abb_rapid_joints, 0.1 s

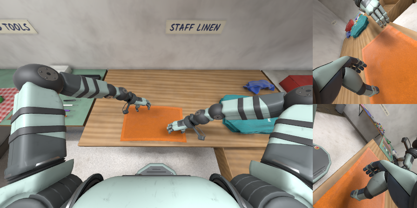R joints 112 44 33 124 12 -4 -109, 352 -117 899, 0 0 -100, 4 100 0, 61, tips 13 3 105, 18 77 105, 3 77 105, -10 77 102. L joints 114 22 26 97 -5 -15 -83, 502 87 918, 1 0 -100, -27 96 0, 61, tips 12 -3 104, 18 -76 105, 3 -77 105, -11 -76 103. Torso joints 795. Base. Head 0 55. Camera 127 -1 1518, 57 0 -82, 0 -100 0
T_ROB_R: MoveAbsJ [111.9,43.6,33.2,124.4,11.9,-4.5,-109.3], vmax, fine, tool0;
T_ROB_R: g_MoveTo 61.3;
T_ROB_R: Set_thumb [12.5,2.7,104.6];
T_ROB_R: Set_index [17.9,76.5,105.0];
T_ROB_R: Set_middle [3.0,76.7,104.9];
T_ROB_R: Set_ring [-10.4,76.5,102.1];
T_ROB_L: MoveAbsJ [114.2,21.6,25.6,96.7,-5.0,-15.1,-82.9], vmax, fine, tool0;
T_ROB_L: g_MoveTo 61.0;
T_ROB_L: Set_thumb [12.3,-2.7,104.5];
T_ROB_L: Set_index [17.8,-75.9,105.4];
T_ROB_L: Set_middle [3.2,-76.8,105.5];
T_ROB_L: Set_ring [-10.8,-76.3,102.5];
Set_torso [795.5];
Set_base [0.0,0.0,0.0];
Set_head [0.0,55.0];

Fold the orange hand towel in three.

T_ROB_R: MoveAbsJ [110.0,40.8,34.5,123.6,11.1,-3.3,-108.4], vmax, fine, tool0;
T_ROB_R: g_MoveTo 61.5;
T_ROB_R: Set_thumb [12.6,2.5,104.5];
T_ROB_R: Set_index [18.0,76.3,105.0];
T_ROB_R: Set_middle [3.3,76.8,104.9];
T_ROB_R: Set_ring [-10.3,76.1,102.1];
T_ROB_L: MoveAbsJ [110.8,16.5,27.7,88.6,-5.5,-19.8,-82.3], vmax, fine, tool0;
T_ROB_L: g_MoveTo 61.3;
T_ROB_L: Set_thumb [12.4,-3.3,104.5];
T_ROB_L: Set_index [17.7,-76.5,105.4];
T_ROB_L: Set_middle [3.2,-77.0,105.5];
T_ROB_L: Set_ring [-10.8,-75.8,102.5];
Set_head [0.0,54.9];
